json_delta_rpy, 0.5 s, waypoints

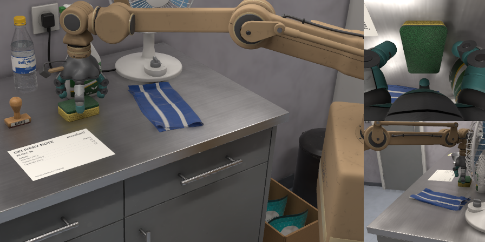R 820 -66 49, 0 0 -100, 25 -97 0, 94, tips 0 -57 120, 50 29 120, -50 29 120. Camera 353 1320 770, 12 -87 -48, -99 -16 3

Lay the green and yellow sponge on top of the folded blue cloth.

{"arm": {"position": {"x": 0.1, "y": 0.0, "z": -22.0}, "rotation": {"roll": 0.0, "pitch": 0.0, "yaw": 0.1}, "thumb": {"thumb_x": 0.0, "thumb_y": -0.3, "thumb_z": 0.0}, "index": {"index_x": 0.0, "index_y": 0.6, "index_z": 0.0}, "middle": {"middle_x": 0.2, "middle_y": -0.6, "middle_z": -0.1}}}
